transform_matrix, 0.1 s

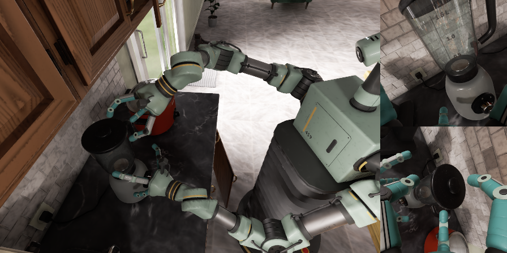R 721 -101 1348, 82 8 -57, 28 -92 28, 86, tips 0 -51 146, 44 25 146, -44 25 146. L 750 -59 1162, 76 -65 0, -64 -76 11, 142, tips 0 109 127, 95 -55 129, -94 -54 130. Camera 601 347 1781, -10 -66 -74, -98 21 -6
right matrix: 0.504 0.285 0.815 0.721 0.395 -0.916 0.076 -0.101 0.768 0.283 -0.574 1.348; gripper: 0.086; thumb: 0.000 -0.051 0.146; index: 0.044 0.025 0.146; middle: -0.044 0.025 0.146
left matrix: 0.072 -0.641 0.764 0.750 0.086 -0.759 -0.645 -0.059 0.994 0.112 0.000 1.162; gripper: 0.142; thumb: 0.000 0.109 0.127; index: 0.095 -0.055 0.129; middle: -0.094 -0.054 0.130

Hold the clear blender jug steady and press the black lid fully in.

done
